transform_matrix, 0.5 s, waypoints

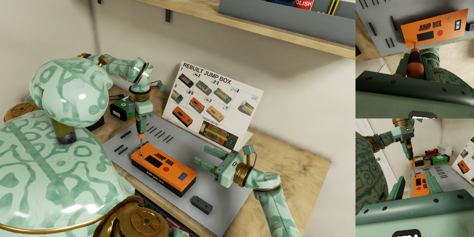R 432 -125 222, -12 99 -6, 99 12 -1, 50. L 377 113 227, -1 2 -100, -33 -94 -1, 29. Base. Camera -56 -440 804, 59 52 -61, 69 -72 5
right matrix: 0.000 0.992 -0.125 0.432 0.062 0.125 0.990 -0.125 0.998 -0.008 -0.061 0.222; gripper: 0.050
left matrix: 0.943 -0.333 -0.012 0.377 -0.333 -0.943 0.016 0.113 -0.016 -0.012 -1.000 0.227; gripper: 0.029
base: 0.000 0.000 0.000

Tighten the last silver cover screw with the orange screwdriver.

right matrix: -0.009 0.992 -0.124 0.431 0.060 0.125 0.990 -0.125 0.998 0.001 -0.061 0.222
left matrix: 0.984 0.177 0.000 0.387 0.177 -0.984 0.021 0.094 0.003 -0.020 -1.000 0.245; gripper: 0.000
